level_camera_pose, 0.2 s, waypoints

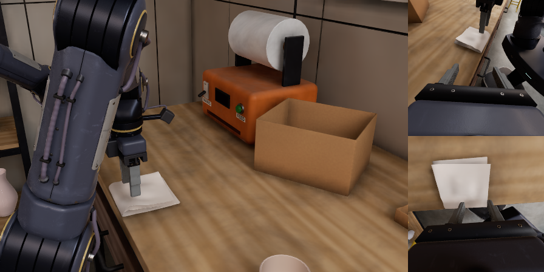R -158 444 774, 0 100 0, 44 0 -90, 52. L -299 425 954, 59 53 -61, -71 0 -70, 80. Camera 1383, 0 40 92, 100 0 0
R460611444500600500544500410052 L425606489559553439429500430080

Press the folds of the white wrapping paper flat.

R457612438500600500544500410019
